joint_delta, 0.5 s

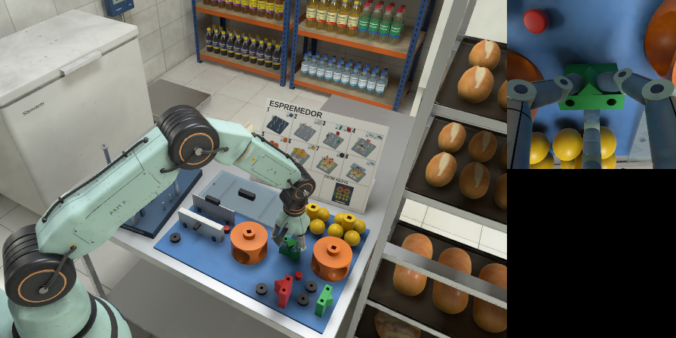R joints 32 49 81 6 44 -97, 481 -313 63, 0 0 -100, 49 87 0, 21, tips 0 -18 144, 15 6 143, -18 11 146. Torso joints 273. Base. Camera -236 -592 1022, 65 37 -66, 50 -87 1

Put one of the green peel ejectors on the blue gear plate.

R501479506498516504485t500517491i477494487m529482479 B500500500
